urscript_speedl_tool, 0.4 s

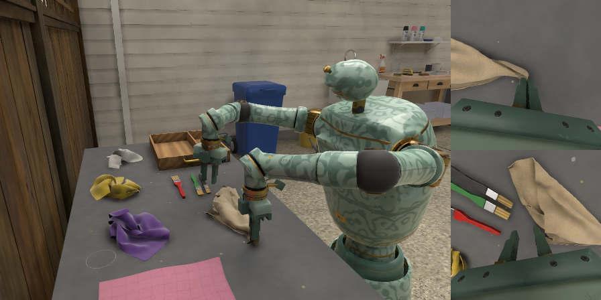R -59 473 1032, -6 100 -1, 87 5 -49, 30. L 80 522 767, 0 100 0, 32 0 -95, 2. Base. Camera 563, 0 33 94, 100 0 0

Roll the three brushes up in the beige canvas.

speedl(in_tool([-0.008, 0.015, -0.001, -0.03, 0.02, 0.06]), a=5) # right
rq_move(185) # right
speedl(in_tool([0.000, 0.000, 0.000, 0.00, 0.00, 0.00]), a=5) # left
rq_move(248) # left
set_base([0.000, 0.000, 0.000])
